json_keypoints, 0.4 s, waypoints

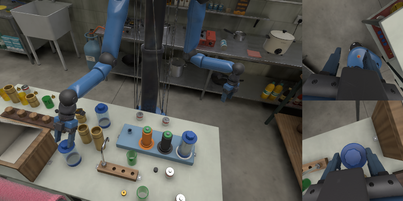R 621 -510 189, 44 -23 -87, -46 -89 0, 62. L 341 451 151, 8 3 -100, 43 -90 0, 56. Base. Camera 1099 -192 925, -70 12 -70, 12 99 6
{"right": {"points": [567.3, -481.8, 292.6, 639.5, -473.3, 188.8, 601.7, -545.8, 188.7]}, "left": {"points": [331.0, 446.4, 270.1, 357.0, 416.4, 150.7, 324.5, 484.8, 150.5]}, "base": [0.0, 0.0, 0.000]}

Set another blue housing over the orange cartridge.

{"right": {"points": [567.7, -481.3, 275.3, 640.0, -472.8, 171.6, 602.2, -545.3, 171.5]}, "left": {"points": [331.2, 446.4, 270.2, 357.2, 416.3, 150.8, 324.7, 484.8, 150.6]}}
